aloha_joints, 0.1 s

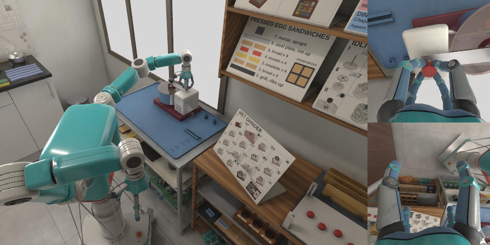R joints 12 147 7 108 -31 87 110, 315 -366 336, 0 0 -100, 0 100 0, 126, tips 0 -73 123, 72 0 123, 0 72 123, -72 0 123. L joints 99 77 -88 54 -74 97 163, 526 553 227, 2 0 -100, -97 25 -2, 23, tips 0 18 123, 17 0 123, 0 -19 123, -20 0 122. Torso joints 360. Base. Camera 443 -835 1035, 4 78 -63, 100 -5 0
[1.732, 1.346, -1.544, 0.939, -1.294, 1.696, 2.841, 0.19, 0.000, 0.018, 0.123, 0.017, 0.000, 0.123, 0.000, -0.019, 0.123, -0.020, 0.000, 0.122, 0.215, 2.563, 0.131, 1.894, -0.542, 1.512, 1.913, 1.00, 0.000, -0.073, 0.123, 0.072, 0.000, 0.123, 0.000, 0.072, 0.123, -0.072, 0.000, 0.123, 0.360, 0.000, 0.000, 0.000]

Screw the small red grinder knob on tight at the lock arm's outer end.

[1.727, 1.348, -1.544, 0.945, -1.293, 1.691, 2.843, 0.06, 0.000, 0.006, 0.118, 0.000, 0.000, 0.114, 0.000, -0.003, 0.115, -0.005, 0.000, 0.115, 0.215, 2.563, 0.131, 1.893, -0.542, 1.512, 1.913, 1.00, 0.000, -0.073, 0.123, 0.072, 0.000, 0.123, 0.000, 0.072, 0.123, -0.072, 0.000, 0.123, 0.360, 0.000, 0.000, 0.000]
